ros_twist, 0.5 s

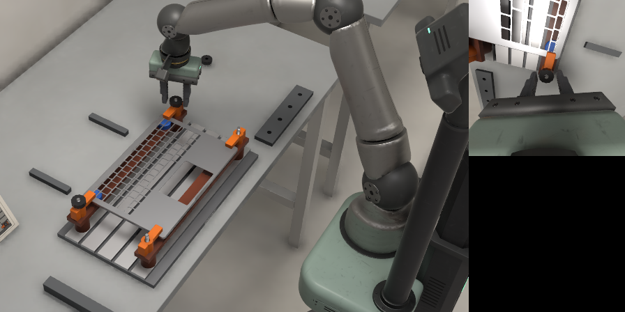R 576 11 101, 0 0 -100, 94 35 0, 39. Base. Camera -190 1128 1349, 32 -60 -73, -85 -52 5

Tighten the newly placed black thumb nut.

twist: {linear: {x: 0.000, y: 0.000, z: -0.001}, angular: {x: 0.00, y: 0.00, z: 1.36}}
gripper: {position: 0.023}
cmd_vel: {linear: {x: 0.000, y: 0.000}, angular: {z: 0.000}}
